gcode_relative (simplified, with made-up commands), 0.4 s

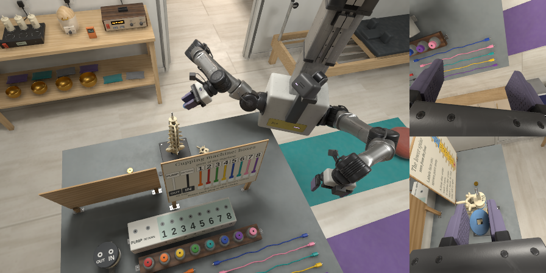R 304 -519 410, 42 -74 -53, -87 -50 0, 29. L 560 80 393, 0 0 -100, 0 100 0, 94. Base. Camera 1002 -340 1258, -54 -7 -84, -20 98 5

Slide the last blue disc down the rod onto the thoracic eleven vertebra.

T1 G91 G1 X18.8 Y-22.7 Z-3.1 A-0.3 B-0.3 C-2.2 S19.2
